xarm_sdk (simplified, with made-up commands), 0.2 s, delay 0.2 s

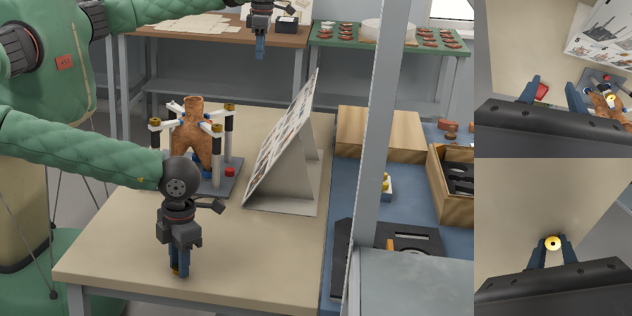R 785 -633 16, 0 0 -100, 77 -63 0, 28. L 733 128 283, 0 0 -100, 16 -99 0, 50. Camera 1192 -1593 752, -26 87 -42, 95 30 3
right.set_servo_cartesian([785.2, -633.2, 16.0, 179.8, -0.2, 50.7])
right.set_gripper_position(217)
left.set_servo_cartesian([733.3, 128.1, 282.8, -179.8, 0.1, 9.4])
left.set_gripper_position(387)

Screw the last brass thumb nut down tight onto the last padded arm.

right.set_servo_cartesian([778.2, -618.7, 50.8, 179.9, -0.2, 55.9])
right.set_gripper_position(0)
left.set_servo_cartesian([733.6, 128.0, 282.5, -179.8, 0.0, 9.4])
